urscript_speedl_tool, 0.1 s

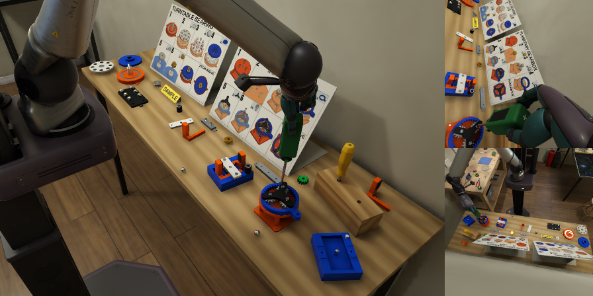R 164 470 651, 18 98 1, 11 -3 99, 36, tips 17 20 124, 23 71 125, 6 70 125, -10 43 56, -22 42 51. Base. Camera 762, 0 64 77, 100 0 0

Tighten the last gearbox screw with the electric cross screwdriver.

speedl(in_tool([-0.009, -0.030, 0.006, 0.13, -0.01, 0.73]), a=5)
rq_move(200)
set_thumb([-0.011, -0.001, 0.011])
set_index([0.000, 0.000, 0.000])
set_middle([0.000, 0.000, 0.000])
set_ring([0.000, 0.000, 0.000])
set_little([0.000, 0.000, 0.000])
set_base([0.000, 0.000, 0.00])
